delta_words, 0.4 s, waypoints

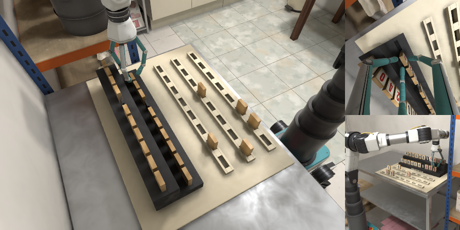R -168 546 563, -4 100 -7, 86 0 -51, 32, tips 0 -21 199, 22 13 199, -18 10 199. Base. Camera 1457, -4 81 58, 100 5 0

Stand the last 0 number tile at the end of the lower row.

R right 78 up 33 near 13 cw 1 open 2t500499501i498499500m498501501 B500500500
